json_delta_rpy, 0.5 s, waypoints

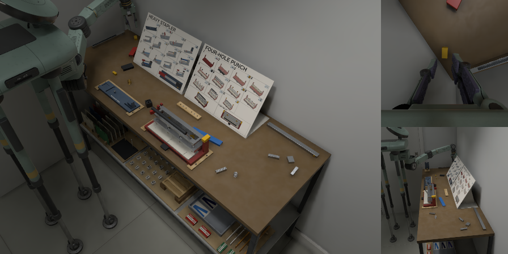R 832 346 105, 13 -1 -99, -85 51 -12, 33. Base. Camera -255 -1255 1201, 48 48 -73, 71 -71 0

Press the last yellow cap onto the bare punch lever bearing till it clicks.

{"arm": {"position": {"x": 2.8, "y": 0.8, "z": -62.1}, "rotation": {"roll": 0.7, "pitch": -0.3, "yaw": -0.4}}}
